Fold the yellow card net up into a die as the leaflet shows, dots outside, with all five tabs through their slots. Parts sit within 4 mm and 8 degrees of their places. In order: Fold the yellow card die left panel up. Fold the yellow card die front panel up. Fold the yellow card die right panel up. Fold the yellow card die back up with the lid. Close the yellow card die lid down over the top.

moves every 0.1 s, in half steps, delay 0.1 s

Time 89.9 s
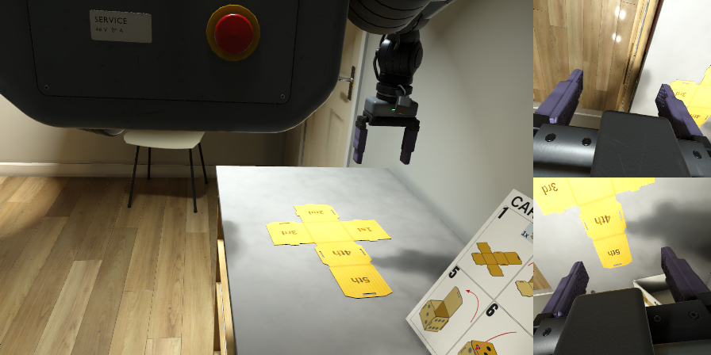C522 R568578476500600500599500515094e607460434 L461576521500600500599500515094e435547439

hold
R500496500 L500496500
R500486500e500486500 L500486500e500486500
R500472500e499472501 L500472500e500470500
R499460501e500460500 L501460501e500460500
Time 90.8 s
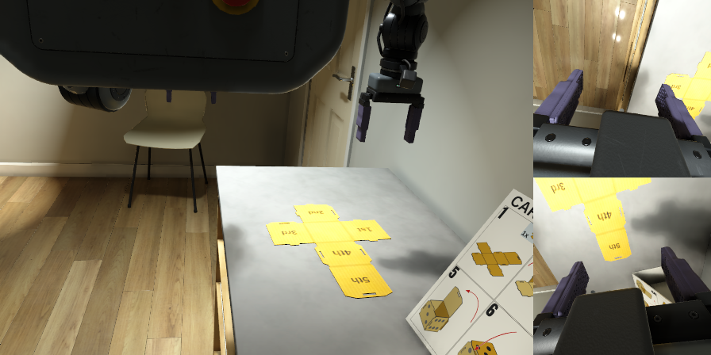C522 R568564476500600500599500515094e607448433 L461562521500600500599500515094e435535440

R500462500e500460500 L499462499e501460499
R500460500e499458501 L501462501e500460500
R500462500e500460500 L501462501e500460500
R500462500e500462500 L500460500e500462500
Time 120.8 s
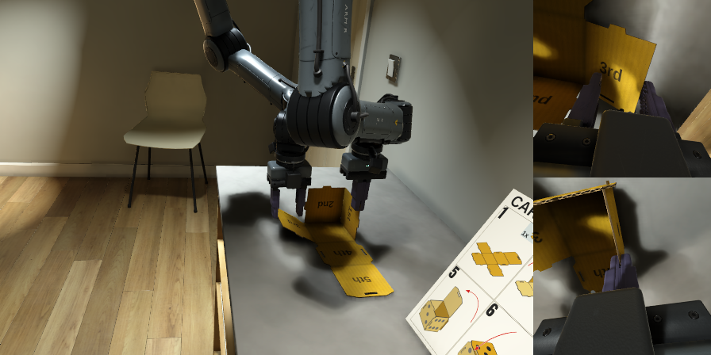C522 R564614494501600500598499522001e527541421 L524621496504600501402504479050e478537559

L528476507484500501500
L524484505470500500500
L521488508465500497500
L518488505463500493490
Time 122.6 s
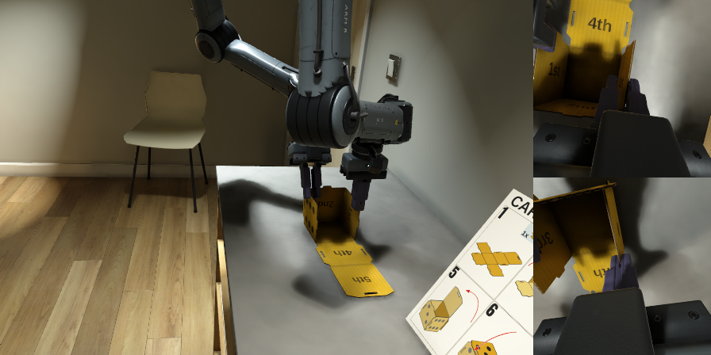C522 R564614494501600500598500522001e527541422 L537612499511585448402500479013e470533576

hold
R496508498501500501515
R496506498 L500504500
R497504500 L499508501
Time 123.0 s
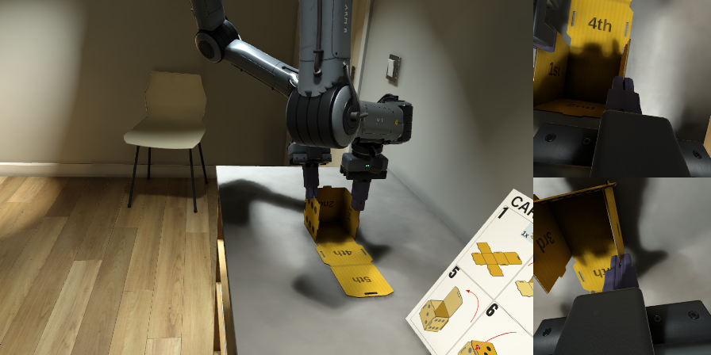C522 R564614494500600500598500521001e527541421 L538612499511585448402500479001e470533576

L497508500
R501500499500500500500
hold
hold
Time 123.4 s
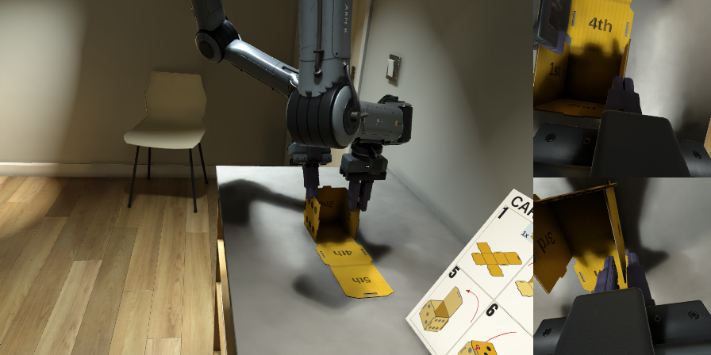C522 R564615494500600500598500522016e527541421 L538612499511585448402500479001e470533576

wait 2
R499484501
R500468497500498500514
R503460480500492500500
R510460455500482500534e421500530
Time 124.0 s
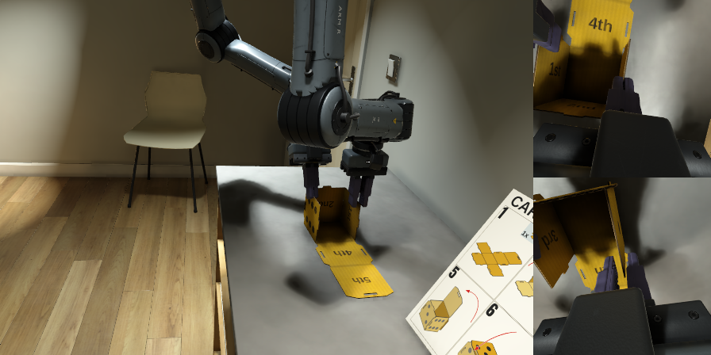C522 R564611494500600500598500522016e523541424 L538612499511585448402500479001e470533576

R512470428500460500500e420494512
R509488407501436499530e435488484
R506510393501418499500e470482433
R502532388500408497500e514470377
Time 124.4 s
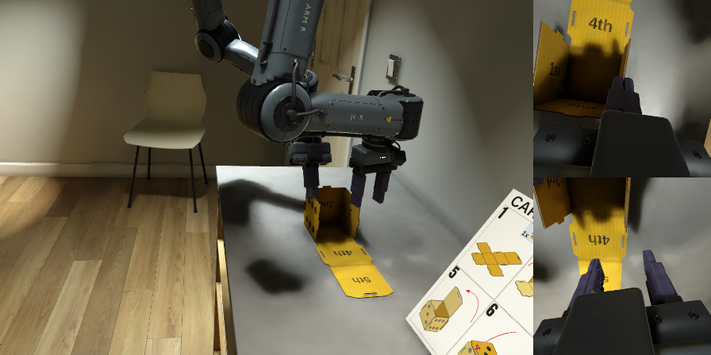C522 R566605479500600502586499550059e507540426 L538612499511585448402500479001e470533576

R501550392501406499500e539454348
R499564400503406497500e553440354
R496572416504408499500e572436378
R497578429504414499500e579444412
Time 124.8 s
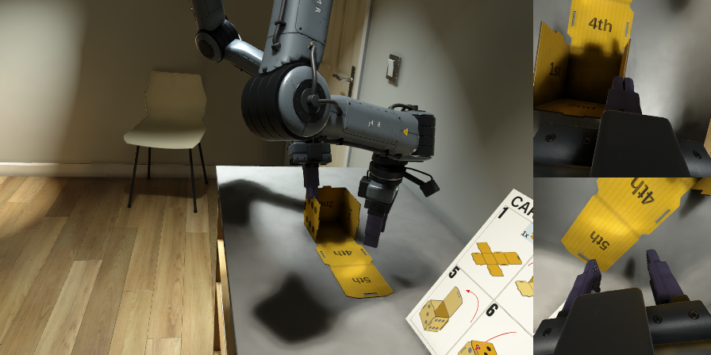C522 R566617453500600503523497597060e518527391 L538612499511585448402500479001e470533576

R499570446503434497500e562464450
R497558462501456499500e537484479
R499542482501478499500
R499528496
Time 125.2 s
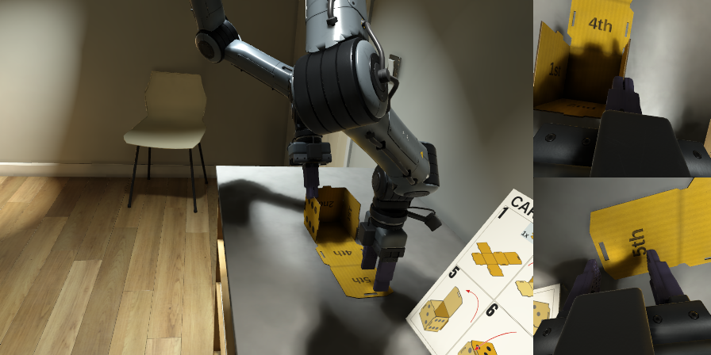C522 R566632443499600504479496598060e527523385 L538612499511585448402500479001e470533576

R499516501500500500500
R500508500
R500504500
hold
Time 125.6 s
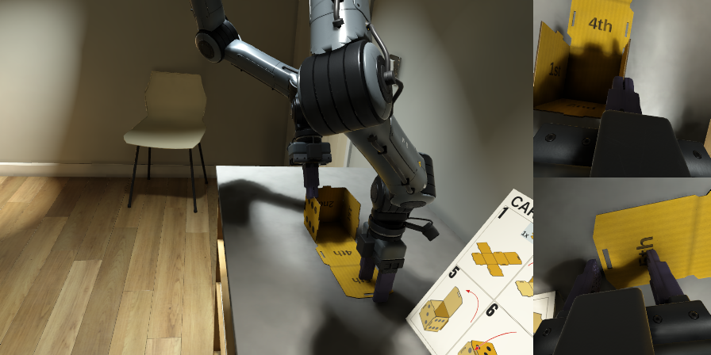C522 R566634443499600504478496597060e528523385 L538612499511585448402500479001e470533576

hold
R500504508
R498502516
R498502516
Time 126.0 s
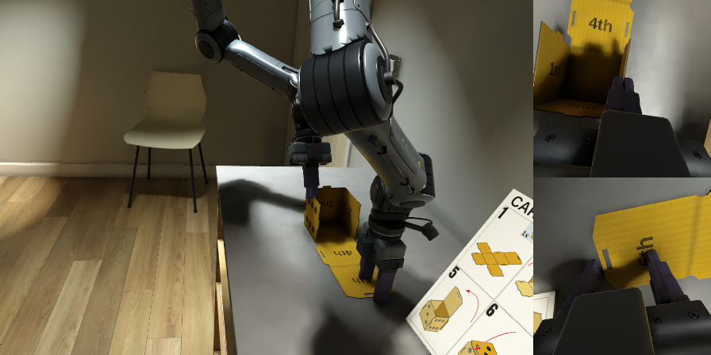C522 R566634443499600503478497598060e528524386 L538612499511585448402500479001e470533576

R498500510
R498494507
R498484507
R497474508
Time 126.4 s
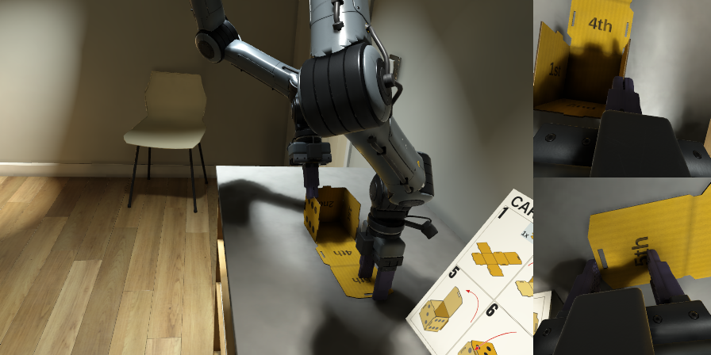C522 R566634444499600503478496598061e528524386 L538612499511585448402500478001e470533576

R495466513
R494460517
R492464518
R496494507e493500501
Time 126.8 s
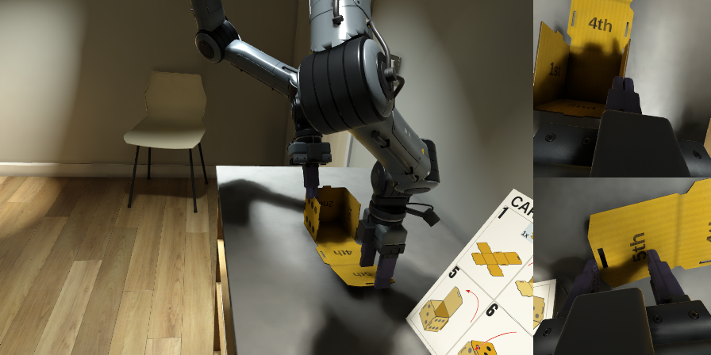C522 R566626446499600503478497598061e527522384 L538612499511585448402500478001e470533576

R499526493e496504504
R502540487
R502540487
R500526492
